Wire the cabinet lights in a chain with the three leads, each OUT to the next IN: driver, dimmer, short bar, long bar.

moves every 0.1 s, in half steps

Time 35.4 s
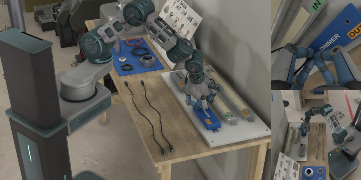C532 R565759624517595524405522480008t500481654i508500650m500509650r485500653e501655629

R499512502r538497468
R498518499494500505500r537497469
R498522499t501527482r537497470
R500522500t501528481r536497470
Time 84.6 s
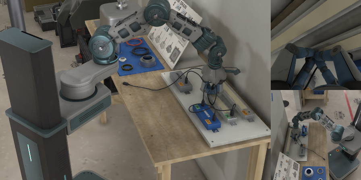C532 R581762654503597525415516450009t500481655i508500650m500509651r485500654e519660641

R499494502489500503500t500497500i503500500m500503500r497500500
R501486504480498504500t500496500i504500500m500504500r496500500
R500486506484498504500
R501492502
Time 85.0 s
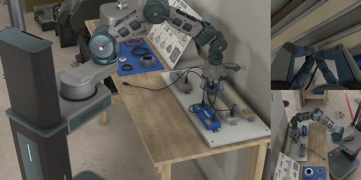C532 R581760654501599515415509448019t500476655i512500651m500514651r480500654e519660646

hold
Ri503500501m500503501r498500500
Rt500500502i508500507m500507506r498500503
Ri508500507
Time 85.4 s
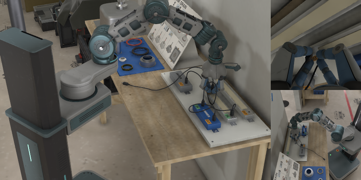C532 R581760654500599515415508448022t500476656i516500653m500517653r479500655e519660646

Rt500502502i505500505
Rt500504500i500500501m500500501r503500501
Rt500501500i499500500m500499500r501500500
Rt500508496i488500495m500488495r512500495
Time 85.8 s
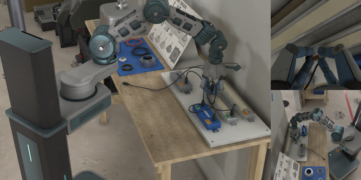C532 R581760654501599515415508448023t500478658i520500657m500520657r479500657e519660646

Rt500514492i478500488m500478488r522500488
Rt500517491i476500486m500476486r525500486
Rt500518490i479500486m500479486r527500482
Rt500527483i469500474m500469474r539500469
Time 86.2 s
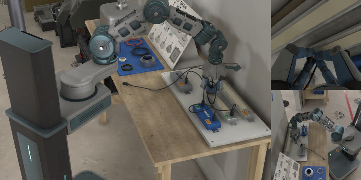C532 R581760654500599515415508448009t500481655i509500652m500509652r483500655e519660646

Rt500528481i467500471m500467471r541500466
Rt500529480i467500470m500466470r541500465
R501500498t500529480i466500469m500465469r542500464
R501504498t500530479i465500467m500464467r543500462
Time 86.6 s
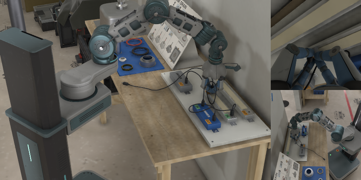C532 R581760654500599515415508448007t500482655i507500652m500509652r484500655e519660646

R501512498
R500518500
R500522500
R500526500
